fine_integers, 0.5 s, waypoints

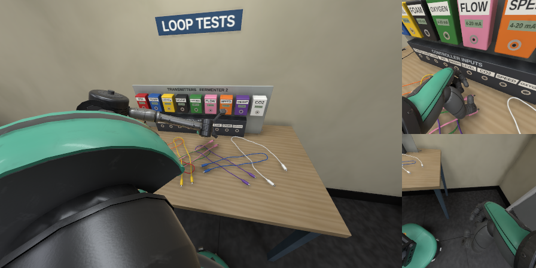R 343 -434 178, -23 39 -89, 97 17 -17, 12, tips 17 28 106, 18 66 108, 6 43 74, -10 40 66, -21 39 60. L 480 501 70, 51 -4 -86, -8 -100 0, 12, tips 17 -28 106, 17 -66 108, 6 -43 74, -10 -40 66, -21 -39 60. Base. Head 52 37. Camera 87 68 559, 45 63 -64, 78 -62 -6
34290,-43392,17754,-17667,-20350,-2040,1185,1749,2793,10632,1758,6612,10751,616,4345,7421,-970,4023,6622,-2124,3925,5985,47958,50137,7037,30029,-1168,8349,1155,1733,-2820,10604,1749,-6609,10764,624,-4341,7403,-971,-4023,6603,-2137,-3930,5973,0,0,0,9000,6443

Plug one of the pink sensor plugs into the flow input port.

34329,-43331,17829,-17667,-20349,-2036,1149,1755,2739,10610,1699,6566,10789,606,4358,7509,-978,4036,6619,-2132,3947,5989,47294,50811,2886,29996,-1300,8352,1175,1706,-2846,10598,1739,-6619,10768,619,-4346,7327,-973,-4033,6605,-2085,-3959,5892,-22,-19,-9,8997,6443
